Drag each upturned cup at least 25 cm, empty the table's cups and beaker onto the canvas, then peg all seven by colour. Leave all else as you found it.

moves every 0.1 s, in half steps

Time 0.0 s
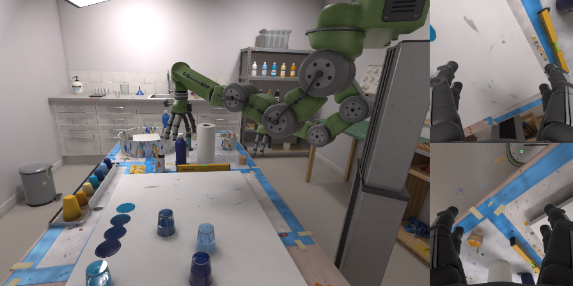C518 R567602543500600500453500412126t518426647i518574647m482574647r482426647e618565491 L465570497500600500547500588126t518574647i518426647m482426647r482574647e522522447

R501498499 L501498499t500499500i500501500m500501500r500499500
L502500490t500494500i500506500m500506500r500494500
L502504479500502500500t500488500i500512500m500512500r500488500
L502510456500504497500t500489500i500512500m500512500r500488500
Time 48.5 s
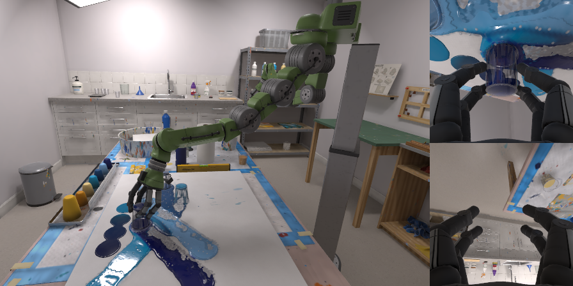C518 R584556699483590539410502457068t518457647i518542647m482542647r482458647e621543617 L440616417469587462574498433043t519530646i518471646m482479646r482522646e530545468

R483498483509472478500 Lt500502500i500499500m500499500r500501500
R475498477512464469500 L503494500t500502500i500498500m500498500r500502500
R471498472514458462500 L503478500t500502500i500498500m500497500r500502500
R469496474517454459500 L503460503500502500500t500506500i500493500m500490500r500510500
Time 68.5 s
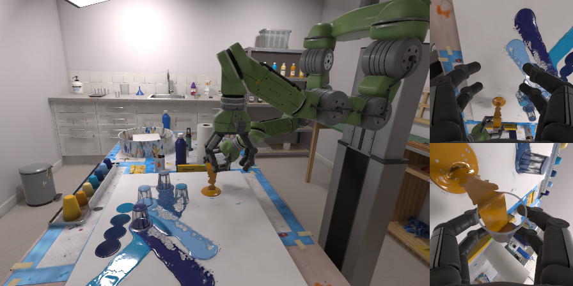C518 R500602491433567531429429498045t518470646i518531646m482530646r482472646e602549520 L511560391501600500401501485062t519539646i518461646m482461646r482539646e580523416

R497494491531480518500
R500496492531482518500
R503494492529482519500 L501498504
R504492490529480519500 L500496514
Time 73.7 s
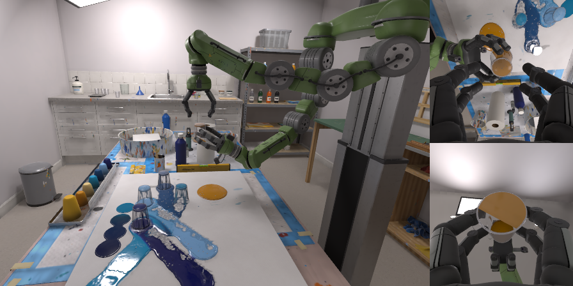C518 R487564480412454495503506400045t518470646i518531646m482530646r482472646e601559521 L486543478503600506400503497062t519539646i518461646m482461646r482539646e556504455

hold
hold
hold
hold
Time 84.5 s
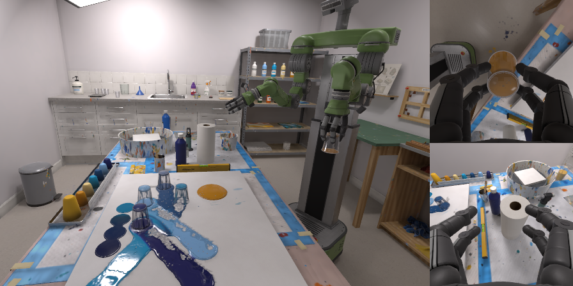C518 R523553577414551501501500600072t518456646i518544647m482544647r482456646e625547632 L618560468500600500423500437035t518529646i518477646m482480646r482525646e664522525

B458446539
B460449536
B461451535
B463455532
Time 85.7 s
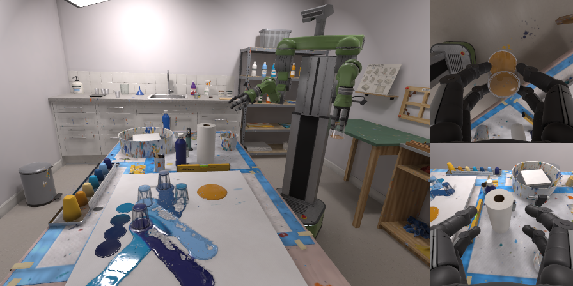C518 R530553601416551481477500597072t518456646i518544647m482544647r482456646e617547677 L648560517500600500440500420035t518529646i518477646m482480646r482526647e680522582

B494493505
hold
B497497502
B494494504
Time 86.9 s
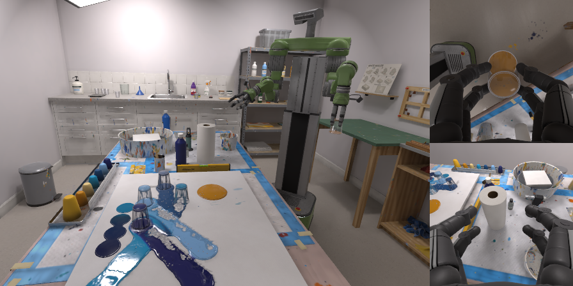C518 R532553612418551472467500595072t518456646i518544647m482544647r482456646e610547698 L658561541500600500448500414035t519529646i518477646m482480646r482526647e683522611

Li500509498m500507498r500491498 B464455531
B461452533
B459449534
B457447536
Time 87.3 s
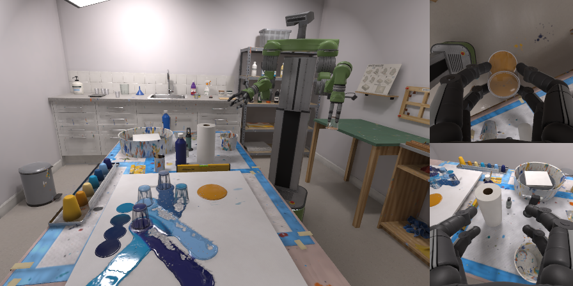C518 R533553624421550465459500591072t518456646i518544647m482544647r482456646e602547716 L665561565500600500456500410035t518529646i518477646m482480646r482526647e682522636

B456444538
B455443539
B454442540
B452441540
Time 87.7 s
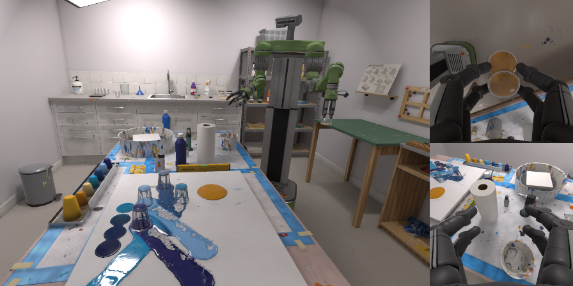C518 R531553637426551456449500586072t518456646i518544647m482544647r482456646e590547736 L669561593500600500467500406035t519529646i518477646m482480646r482526647e679522665

B451439541
B452439541
B452438542
B452439541
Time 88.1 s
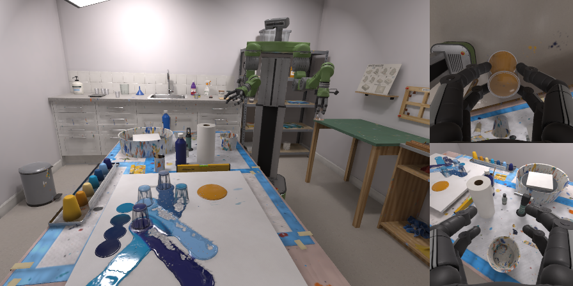C518 R529553651431550447439500579072t518456646i518544647m482544647r482456646e575547757 L671560624500600500478500402035t518529646i518477646m482480646r482526647e672522697

B452440541
B453441540
B454443539
B456444538
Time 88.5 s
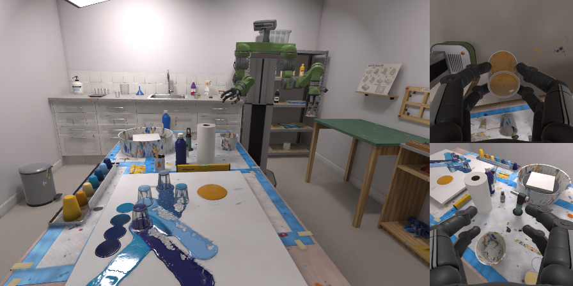C518 R524553664438551440430500572072t518456646i518544647m482544647r482456646e558547775 L668561654500600500489500401035t519529646i518477646m482480646r482526647e661522726

B457446537
B459449535
B461453532
B464455530
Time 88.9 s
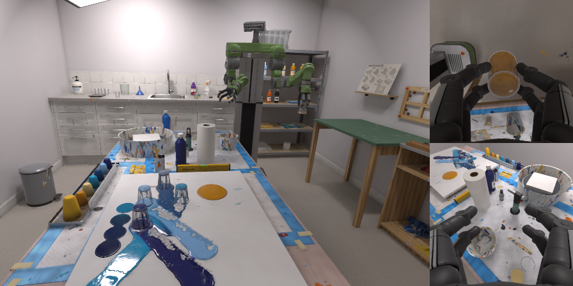C518 R519553675445551434423500564072t518456646i518544647m482544647r482456646e542547788 L664560679500600500500500400035t519529646i518477646m482480646r482526647e649522751

B467459528
B470462526
B472466524
B475470521
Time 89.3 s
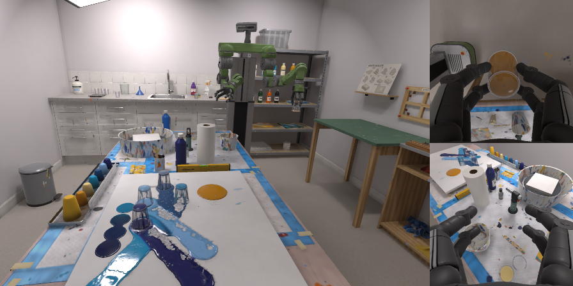C518 R514553683450551430419500558072t518456646i518544647m482544647r482456646e529547798 L658561698500600500507500400035t519529646i518477646m482480646r482526647e638522768

B479475517
B483479514
B486484512
B490489509
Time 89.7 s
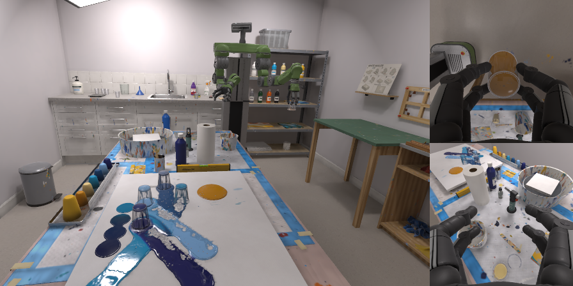C518 R511553687453551428416500555072t518456646i518544647m482544647r482456646e521547802 L654560709500600500512500401035t519529646i518477646m482480646r482526647e632522778

B494493505
hold
hold
R504502504m500501500
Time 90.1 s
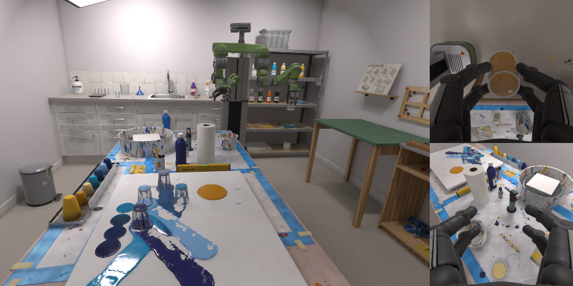C518 R511553688454551427416500554072t518456646i518544647m482544647r482456646e519547803 L654561711500600500513500401035t518529646i518477646m482480646r482526647e630522780

R516512523t500497500i500503500m500503500r500497500
R529530545
R538560557m500503500
R540584559500498500500
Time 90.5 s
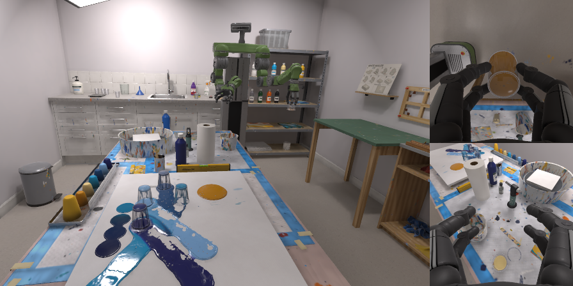C518 R517560695454551427416500554077t518453647i518547647m482546647r482454646e518549810 L654561711500600500513500401035t519529646i518477646m482480646r482526647e630522780

R540600553m500501500
R538608549
R536610546
R533612543
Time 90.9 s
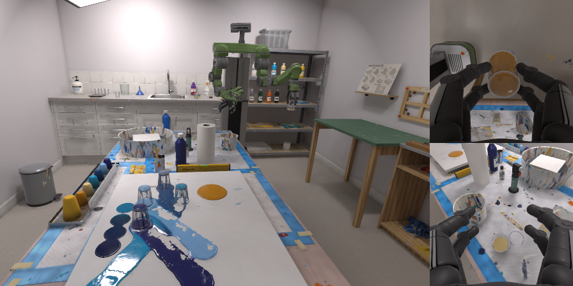C518 R525581705454550427415500553078t518453647i518547647m482547647r482453646e515555818 L654561711500600500513500401035t519529646i518477646m482480646r482526647e630522780

R529612542500498500500
R527612540
R523612536
R522602529499500499500
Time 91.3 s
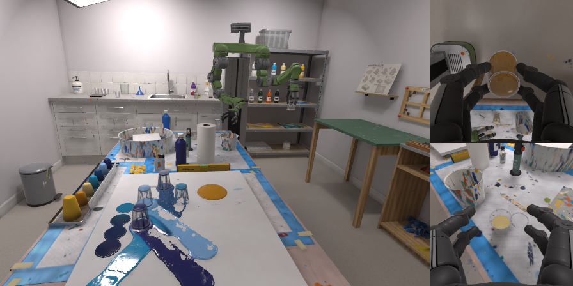C518 R531604713454550426415500553078t518453647i518547647m482547647r482453646e514559820 L654561711500600500513500401035t519529646i518477646m482480646r482526647e630522780

R515580522
R511550514
R503524509
R501506504500498500500
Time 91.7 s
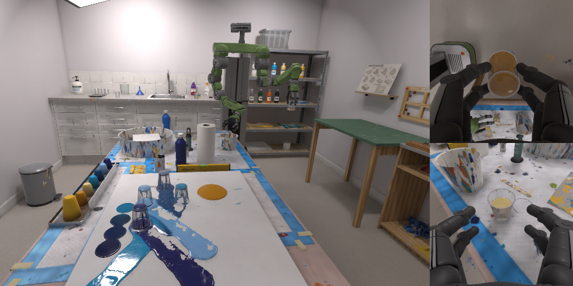C518 R533617716454550426415500553078t518453647i518547647m482547647r482453646e515562819 L654561711500600500513500401035t518529646i518477646m482480646r482526647e630522780

hold
hold
R494504497t500503500i500498500m500497500r500503500
R489510488i500497500r500504500
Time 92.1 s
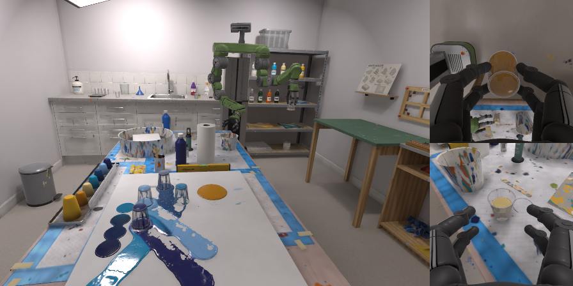C518 R533617716455550426415500552077t518454647i518547647m482546647r482454646e515562819 L654561711500600500513500401035t519529646i518477646m482480646r482526647e630522780

R484520477t500506500i500491500m500491500r500510500
R477526467t500501500i500499500m500499500r500501500
R474532461t500504500i500495500m500494500r500506500
R471534458501500499500t500499500i500502500m500502500r500497500
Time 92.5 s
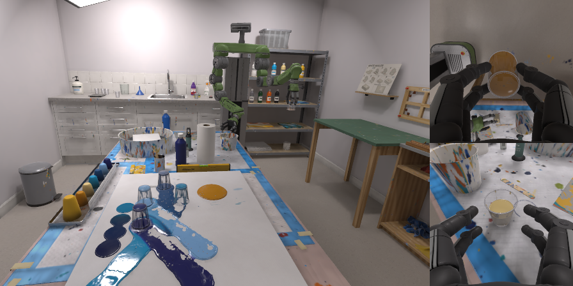C518 R529622709454550426415500552068t518458647i518542647m482541647r482459646e517563816 L654561711500600500513500401035t518529646i518477646m482480646r482526647e630522780

R473534460i500501500
R474530464
R481522474
R488514484
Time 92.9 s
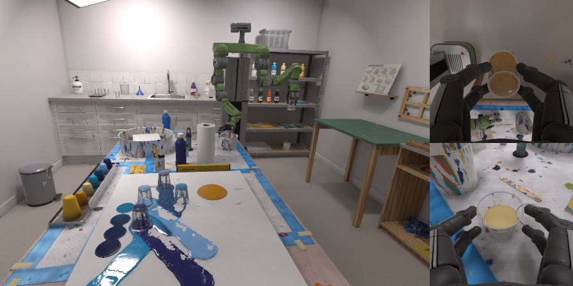C518 R524629701455550426415500552069t518457647i518542647m482543647r482457646e520564810 L654561711500600500513500401035t518529646i518477646m482480646r482526647e630522780

hold
R497500500
hold
hold
Rt500503500i500497500m500497500r500503500
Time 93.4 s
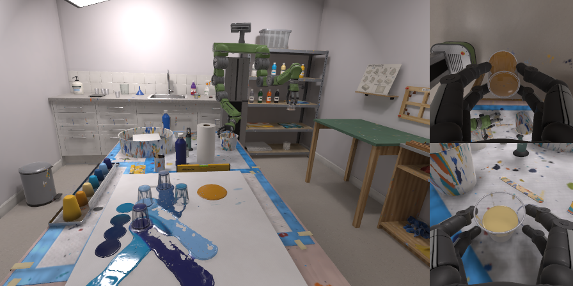C518 R523630701455550426415500552069t518457647i518542647m482543647r482457646e520565809 L654561711500600500513500401035t519529646i518477646m482480646r482526647e630522780

Rt500505500i500495500m500495500r500505500
Rt500505500m500495500r500505500
Rt500505500i500495500m500495500r500505500
Rt500505500i500495500m500495500r500505500
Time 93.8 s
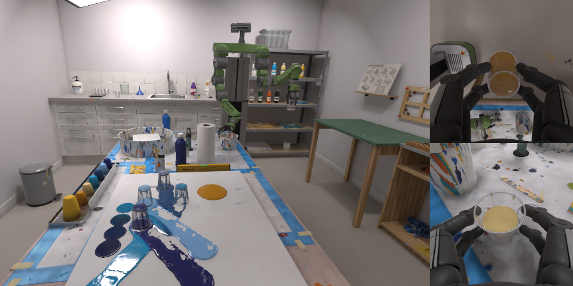C518 R523630701455550426415500552058t518463647i518537647m482537647r482463646e520565809 L654561711500600500513500401035t518529646i518477646m482480646r482526647e630522780

Rt500505500i500495500m500495500r500505500
Rt500505500i500495500m500495500r500505500
Rt500505500i500495500m500495500r500505500
Rt500501500i500495500m500495500r500505500
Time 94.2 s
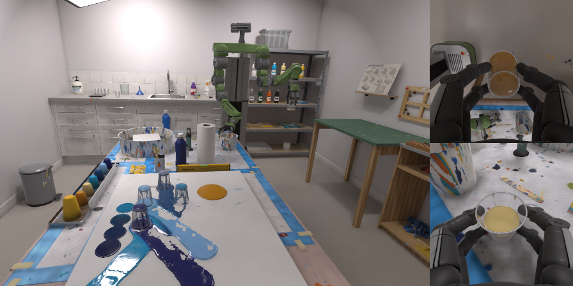C518 R523630701455550426415500552049t518468647i518533647m482532647r482468646e520565809 L654561711500600500513500401035t519529646i518477646m482480646r482526647e630522780

Rt500499500i500499500m500495500r500505500 Li499509497m499506498r499491497
Rt500501500i500499500m500499500r500501500
Rt500506499i500494499m500495499r500505499
Rt500510498i500488497m500490497r500510497
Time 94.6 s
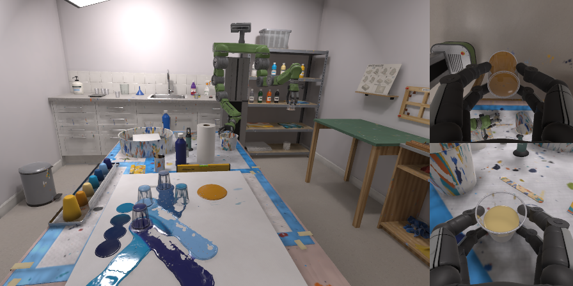C518 R523630701455550426415500552048t518468647i518532647m482531647r482470646e520565809 L654561711500600500513500401035t518529646i518477646m482480646r482526646e630522780

Rt500511497i500484496m500486496r500514496
R500496500t500510498r500513497
R500488500m500487497
R501474501
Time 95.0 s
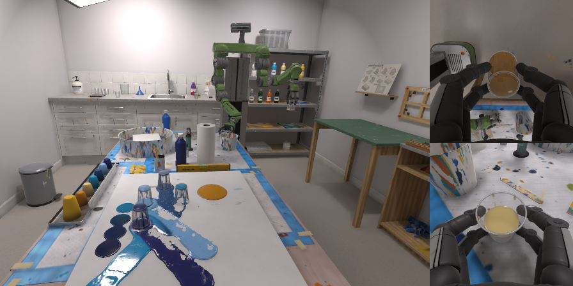C518 R523629700455551427415500552045t518470646i518531646m482529646r482471646e520564809 L654561711500600500513500401035t518529646i518477646m482480646r482526646e630522780

R500452503
R499430501499500501500
R494414497
R490406493
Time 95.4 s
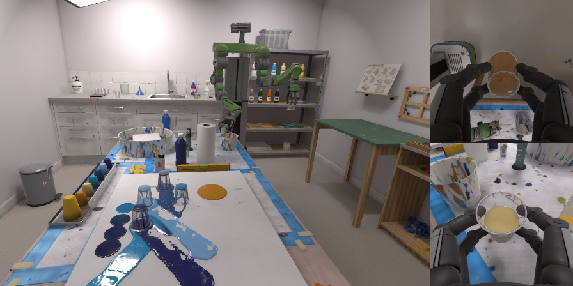C518 R523614700455550426415500552045t518470646i518531646m482529646r482471646e518562813 L654561711500600500513500401035t518529646i518477646m482480646r482526646e630522780

R486400486
R481398483
R479396481
R479396481500502500500
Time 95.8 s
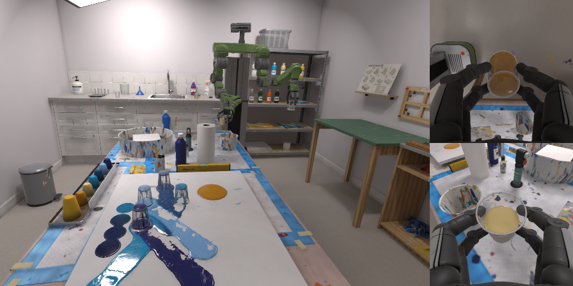C518 R519593696455550426415500552045t518470646i518531646m482529646r482471646e517558814 L654561711500600500513500401035t518529646i518477646m482480646r482526646e630522780

R478394480
R476394481
R478394483499502501500
R478396483
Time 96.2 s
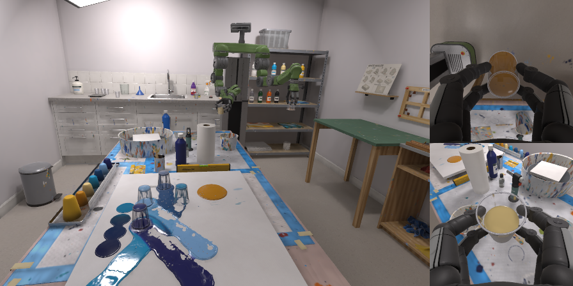C518 R515572692454550427415500553045t518470646i518531646m482529646r482471646e518553811 L654561711500600500513500401035t518529646i518477646m482480646r482526646e630522780

R479398481
R482406484500502500500
R486428488
R490452493 Lt500494498i499509497m499507498r499492498
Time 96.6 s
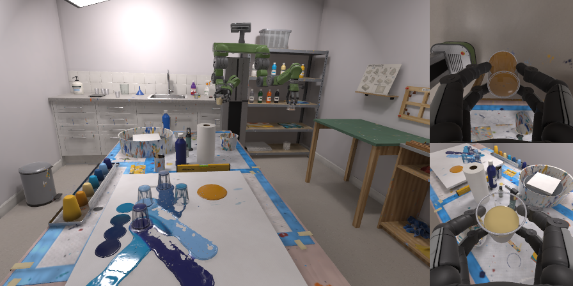C518 R512555689453550427416500554045t518470646i518531646m482529646r482471646e519548805 L654561711500600500513500401035t518529646i518477646m482480646r482526646e630522780

R493478498
hold
hold
hold
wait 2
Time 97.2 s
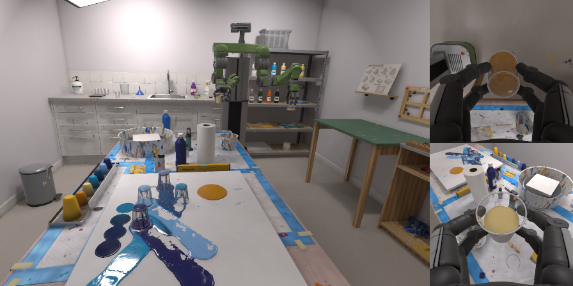C518 R511553688453550427416500554045t518470646i518531646m482529646r482471646e519547804 L654561711500600500513500401035t519529646i518477646m482480646r482526646e630522780

B499497501
R500498503 B498494501
B497489502
B496485503
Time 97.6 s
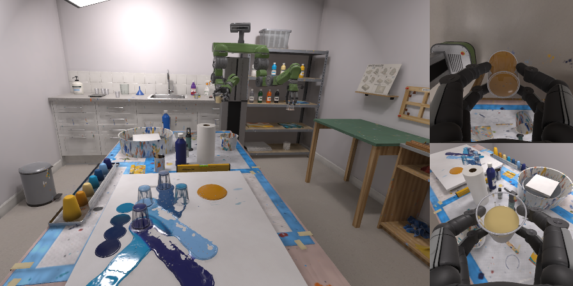C518 R509553689453550427416499554045t518470646i518531646m482529646r482471646e517547804 L652561712500600500513500401035t519529646i518477646m482480646r482526646e628522781

B495480505
B493476505
B492471506
B491467506
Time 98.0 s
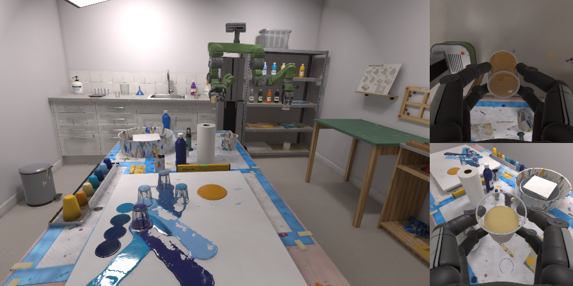C518 R501553689455550426415499552045t518470646i518531646m482529646r482471646e508547805 L643561715500600500515500401035t519529646i518477646m482480646r482526646e619522783

B490464508
B489460508
B488456509
B487452510
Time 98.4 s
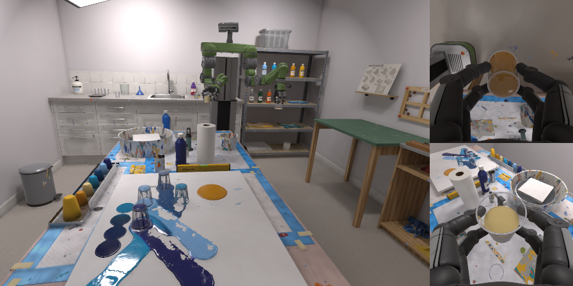C518 R487553690456550425413499550045t518470646i518531646m482529646r482471646e492547806 L629561719500600500517500401035t519529646i518477646m482480646r482526646e604522786

B486448511
B486445512
B485442512
B484440512
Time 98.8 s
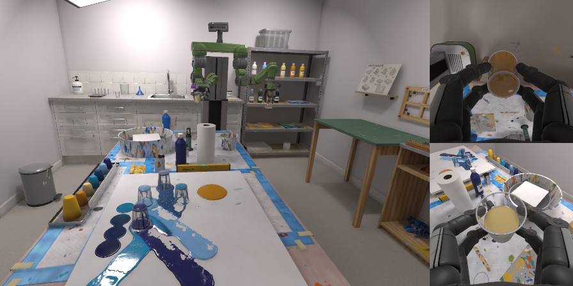C518 R469553690459550424412500547045t518470646i518531646m482529646r482471646e471547806 L609561724500600500520500402035t519529646i518477646m482480646r482526646e583522791

B483436513
B483434514
B482432514
B481431514
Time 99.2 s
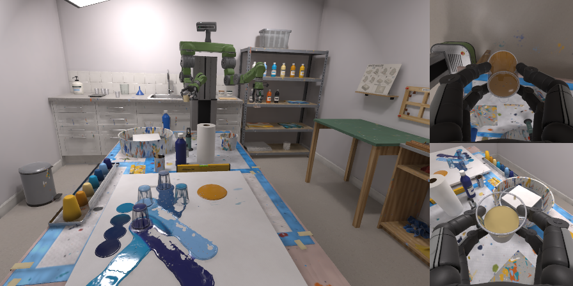C518 R447553690462550422410500544045t518470646i518531646m482529646r482471646e444547806 L586561729500600500524500403035t519529646i518477646m482480646r482526646e558522795

B481429514
B481427515
B481427515
B481426516
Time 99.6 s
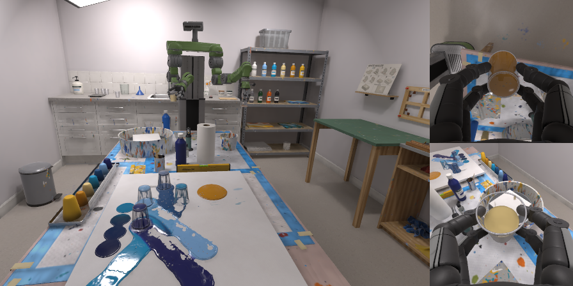C518 R423553689465550421408500540045t518470646i518531646m482529646r482471646e416547805 L560561734500600500528500404035t519529646i518477646m482480646r482526646e529522798

B481425516
B481425516
B480426515
B480426515
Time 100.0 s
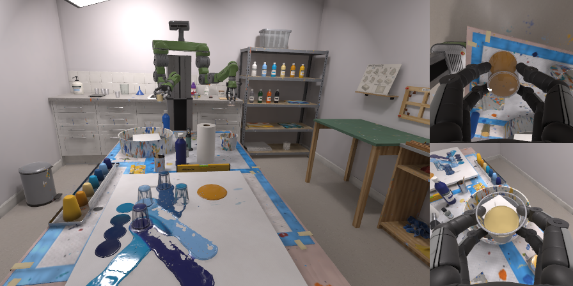C518 R398553687469550419407500536045t518470646i518531646m482529646r482471646e386547802 L533561738500600500533500405035t519529646i518477646m482480646r482526646e500522801

B480426515
B481427515
B481429515
B482430515
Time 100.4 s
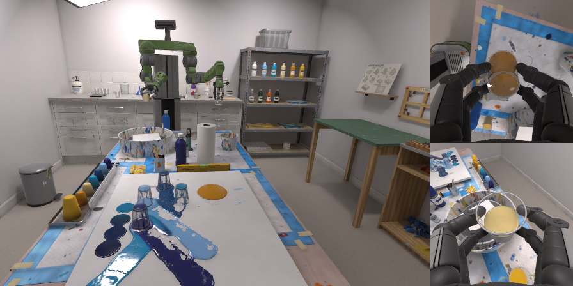C518 R374553684473550418405500531045t518470646i518531646m482529646r482471646e357547798 L507561741500600500537500407035t519529646i518477646m482480646r482526646e471522802

B482431514
B483434514
B483436513
B484438513
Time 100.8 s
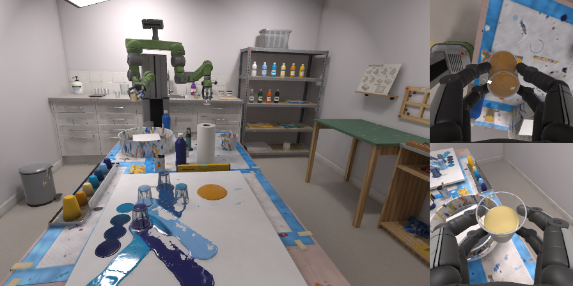C518 R353553680476550417404500528045t518470646i518531646m482529646r482471646e331547793 L484561742500600500540500408035t519529646i518477646m482480646r482526646e444522802

B484441512
B485444512
B486448511
B487451510
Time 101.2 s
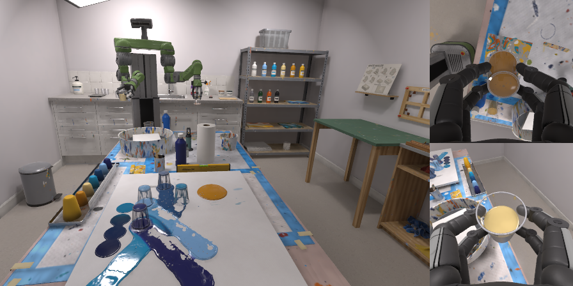C518 R335553676479550416403500524045t518470646i518531646m482529646r482471646e309547789 L463560742500600500543500410035t519529646i518477646m482480646r482526646e422522801

B488454509
B488457509
B489461508
B491466507
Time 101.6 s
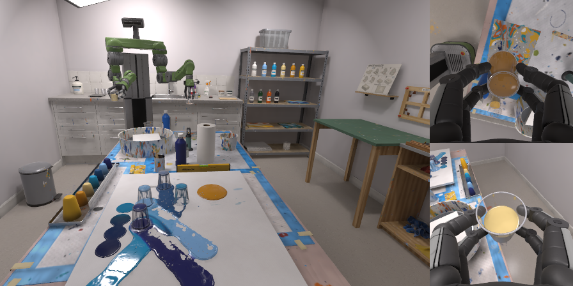C518 R321553672481550416402500522045t518470646i518531646m482529646r482471646e292547785 L448560742500600500545500411035t519529646i518477646m482480646r482526646e405522799

B492470506
B493474506
B494479505
B496483504
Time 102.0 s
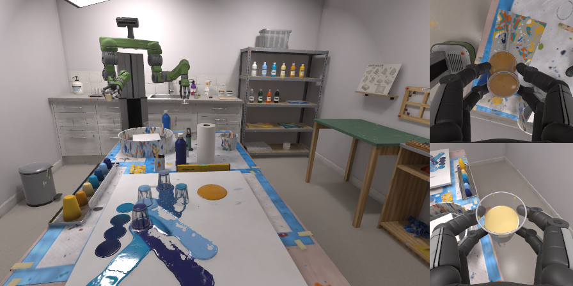C518 R314553670482550415402500521045t518470646i518531646m482529646r482471646e281547782 L439561742500600500547500412035t519529646i518477646m482480646r482526646e394522798

B497488502
B498492501
hold
B499496504
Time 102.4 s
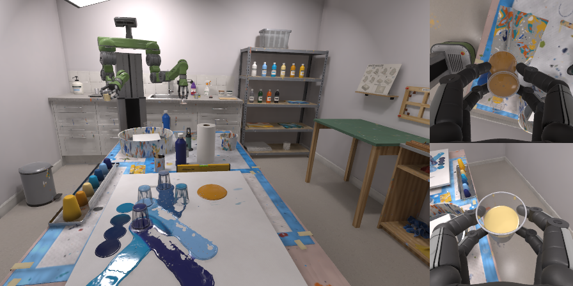C518 R311553669482550415402500520045t518470646i518531646m482529646r482471646e278547781 L437560742500600500547500412035t519529646i518477646m482480646r482526646e390522798

B499492510
B499485519
B499478526
B499471534
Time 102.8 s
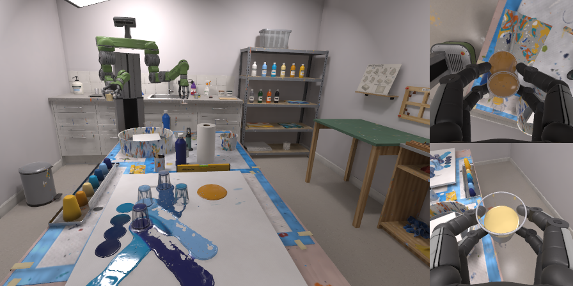C518 R316553668487550414401499514045t518470646i518531646m482529646r482471646e276547777 L437561747500600500552500415035t519529646i518477646m482480646r482526646e387522800

B499465541
B499459549
B499454555
B499449561
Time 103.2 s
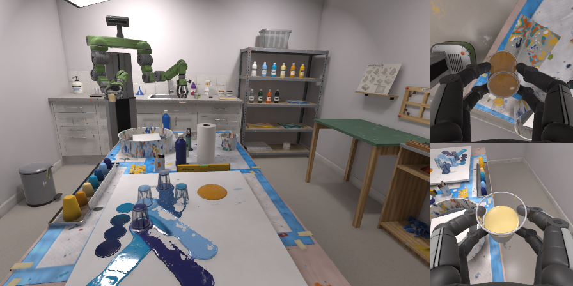C518 R324553663500550413400500500045t518470646i518531646m482529646r482471646e269547767 L432561759500600500564500423035t519529646i518477646m482480646r482526646e377522804

B499445566
B499440572
B500436576
B500434579
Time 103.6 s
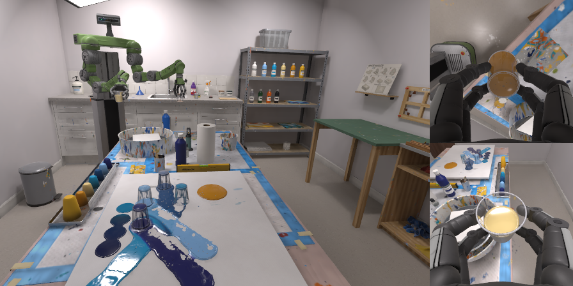C518 R337553659518550415402500479045t518470646i518531646m482529646r482471646e263547749 L424561776500600500579500438035t519529646i518477646m482480646r482526646e360522808

B500432581
B500429584
B500428586
B501428586
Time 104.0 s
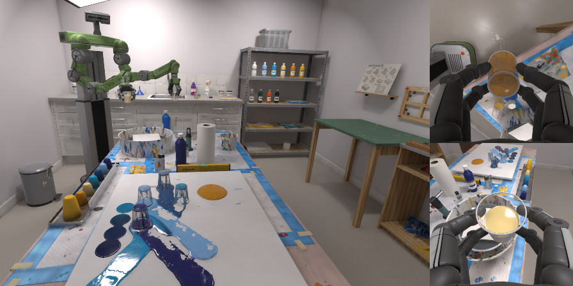C518 R354553658538550422410500456045t518470646i518531646m482529646r482471646e260547728 L409561791500600500591500459035t519529646i518477646m482480646r482526646e341522807

B501429586
B500430584
B500431582
B500433580
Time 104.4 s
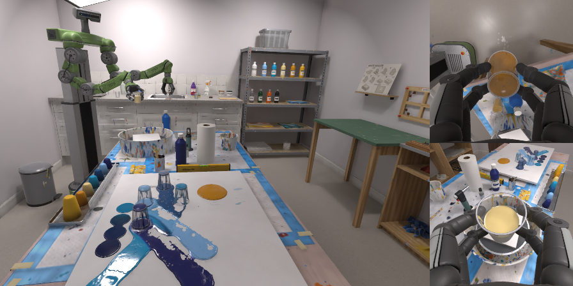C518 R370553660555550433423500436045t518470646i518531646m482529646r482471646e262547706 L392561803500600500598500482035t519529646i518477646m482480646r482526646e321522803

B500437576
B499440572
B499444567
B499448562
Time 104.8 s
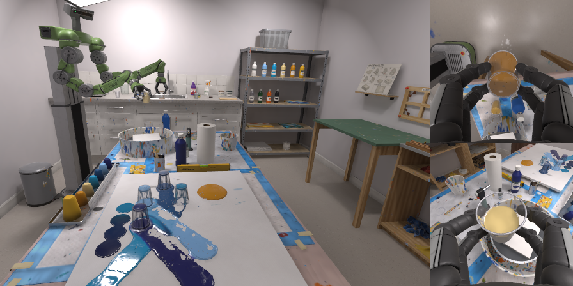C518 R383553665568550446437500422045t518470646i518531646m482529646r482471646e268547688 L376560810500600500600500502035t519529646i518477646m482480646r482526646e306522795

B499453556
B499459549
B499465543
B499471536
